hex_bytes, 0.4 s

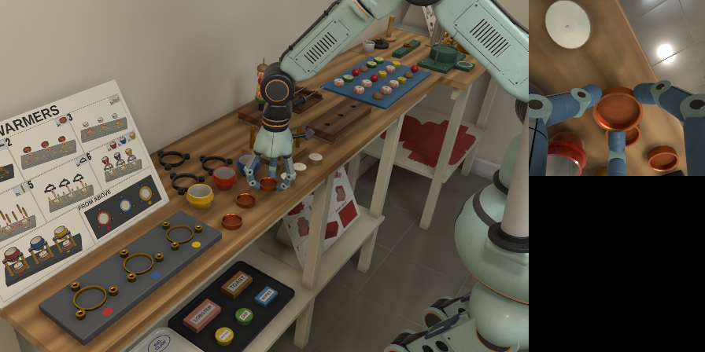R 55 694 1018, 0 100 0, -12 0 -99, 41, tips 0 -24 146, 23 13 146, -30 17 146. Base. Camera 737, 3 55 83, 100 -6 0

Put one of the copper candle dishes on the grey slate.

6D1BE357F7F780692BD19800800800800800800800800800800800800
